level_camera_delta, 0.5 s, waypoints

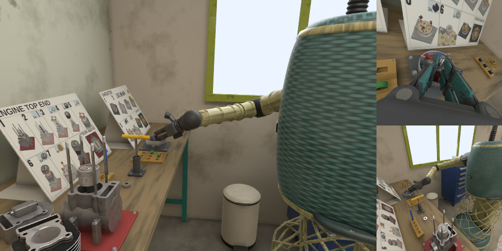R -134 351 1183, -67 48 57, 61 -9 79, 15. Base. Camera 422, 0 24 97, 100 -2 0

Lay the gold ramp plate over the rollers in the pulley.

R499479499 B500500500
